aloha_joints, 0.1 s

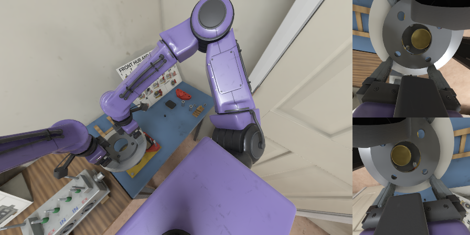R joints 134 26 48 119 -42 -65 -7, 404 -80 170, 0 5 -100, 100 7 0, 94. L joints 158 -9 29 118 9 -42 -43, 395 46 171, 1 -5 -100, -100 -7 0, 94. Torso joints 756. Base. Head -46 56. Camera 100 -51 659, 39 -40 -83, -72 -70 0
[2.753, -0.164, 0.511, 2.058, 0.166, -0.740, -0.755, 1.00, 2.334, 0.458, 0.835, 2.082, -0.729, -1.134, -0.130, 1.00, 0.756, 0.000, 0.000, 0.000, -0.800, 0.982]

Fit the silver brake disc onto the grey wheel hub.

[2.722, -0.161, 0.542, 2.114, 0.153, -0.609, -0.788, 1.00, 2.311, 0.459, 0.822, 2.144, -0.807, -1.013, -0.104, 1.00, 0.757, 0.000, 0.000, -0.001, -0.798, 0.981]
